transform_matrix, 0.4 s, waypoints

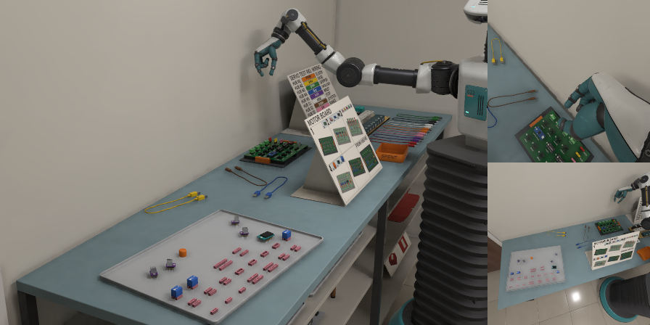R 473 -658 338, 13 37 -92, 83 -55 -10, 9, tips 15 30 124, 16 64 125, 7 43 74, -10 40 66, -21 39 59. Base. Camera 1747 1191 722, -51 -80 -31, -84 54 0
matrix: 0.546 0.828 0.126 0.473 0.751 -0.551 0.365 -0.658 0.372 -0.105 -0.922 0.338; gripper: 0.009; thumb: 0.015 0.030 0.124; index: 0.016 0.064 0.125; middle: 0.007 0.043 0.074; ring: -0.010 0.040 0.066; little: -0.021 0.039 0.059
base: 0.000 0.000 0.000

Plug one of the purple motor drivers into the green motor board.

matrix: 0.547 0.828 0.124 0.474 0.751 -0.551 0.365 -0.658 0.370 -0.107 -0.923 0.338; thumb: 0.015 0.029 0.124
base: 0.046 0.023 0.017
